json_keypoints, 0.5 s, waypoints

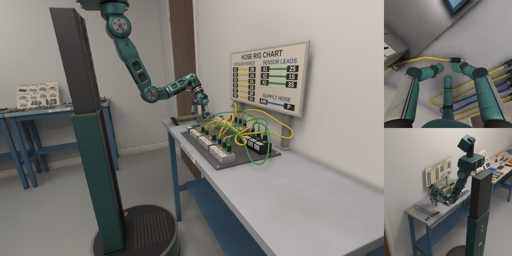R 475 8 926, 0 0 -100, -43 90 0, 21, tips 0 -19 152, 16 9 152, -16 10 152. Base. Camera 108 -1075 1230, 26 92 -30, 96 -29 -6
{"arm": {"points": [474.9, 7.5, 1045.8, 483.6, -10.7, 925.7, 465.8, 26.4, 925.9], "thumb": [0.0, -18.7, 152.1], "index": [16.3, 9.4, 152.5], "middle": [-16.5, 9.5, 152.0]}, "base": [0.0, 0.0, 0.000]}

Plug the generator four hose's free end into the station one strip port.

{"arm": {"points": [478.3, -14.8, 1012.3, 487.4, -33.3, 892.3, 469.6, 3.9, 892.3], "index": [16.2, 9.8, 152.4], "middle": [-16.4, 9.9, 152.0]}}
